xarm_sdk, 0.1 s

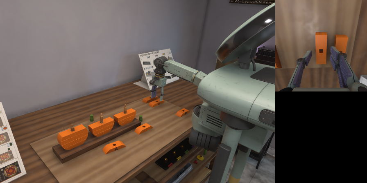R 724 -310 63, 0 0 -100, 100 -2 0, 56. Base. Camera -35 686 654, 63 -66 -41, -71 -71 6
arm.set_servo_cartesian([724.2, -310.4, 63.1, 179.8, 0.3, 88.6])
arm.set_gripper_position(399)
base.move(0.0, 0.0, 0.0)

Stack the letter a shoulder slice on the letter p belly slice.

arm.set_servo_cartesian([724.2, -310.4, 39.1, 179.9, 0.2, 88.6])
base.move(-0.1, 0.0, 0.0)
